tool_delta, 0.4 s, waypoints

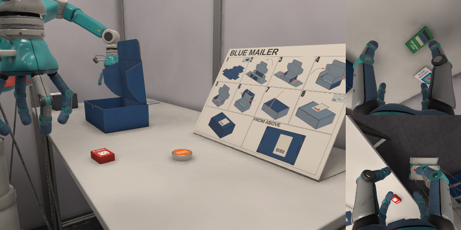R -219 97 419, 0 100 1, -71 -1 71, 70, tips 0 -42 123, 42 0 123, 0 42 123, -42 0 123. L -291 118 1343, 0 100 0, -57 0 82, 126, tips 0 72 123, 72 0 123, 0 -72 123, -72 0 123. Base. Camera 244, 0 21 98, 100 2 0

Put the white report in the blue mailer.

R500500500500500500501t500500500i500500500m500500500r499500500 L354485536500500492500t500500500i501500500m500499500r500500500 B500500500
